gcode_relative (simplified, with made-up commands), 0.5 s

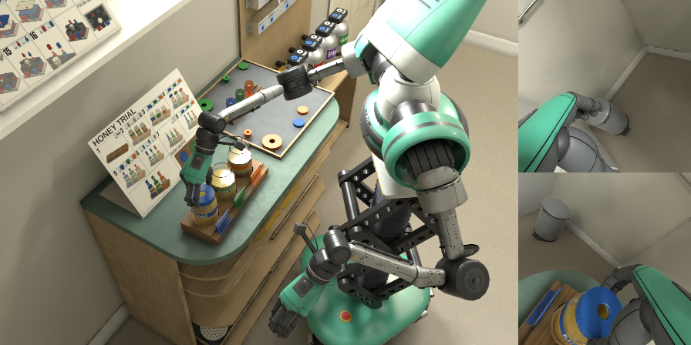R 577 57 943, 1 0 -100, 50 86 1, 64, tips 12 7 124, 25 86 125, 7 86 125, -10 41 57, -21 40 52. L 349 454 970, 0 1 -100, -82 -57 0, 96, tips 15 12 123, 21 -106 124, 4 -106 125, -12 -107 122, -28 -104 102. Base. Camera 448 1001 2083, -3 -67 -74, -100 5 -1

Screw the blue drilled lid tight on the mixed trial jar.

T1 G91 G1 X-0.8 Y0.2 Z-1.2 A0.3 B-0.2 C-16.8 S49.5
T1 M100 (ring) -0.5 2.8 -1.6
T1 M100 (little) -0.9 2.3 -2.1
